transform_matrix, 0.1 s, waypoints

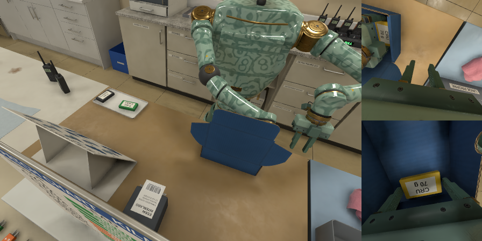R 476 107 25, -1 -2 -100, -100 6 0, 102. L 485 264 158, 26 -3 -97, 7 100 -1, 35. Base. Camera 1026 -59 717, -67 -18 -72, -30 95 4
right matrix: -0.061 -0.998 -0.005 0.476 -0.998 0.061 -0.017 0.107 0.017 0.004 -1.000 0.025; gripper: 0.102
left matrix: -0.964 0.071 0.257 0.485 0.066 0.997 -0.026 0.264 -0.259 -0.008 -0.966 0.158; gripper: 0.035
base: 0.000 0.000 0.000

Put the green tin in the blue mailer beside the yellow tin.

right matrix: -0.062 -0.998 -0.005 0.476 -0.998 0.062 -0.016 0.098 0.017 0.004 -1.000 0.091
left matrix: -0.964 0.071 0.258 0.485 0.066 0.997 -0.026 0.264 -0.259 -0.008 -0.966 0.158
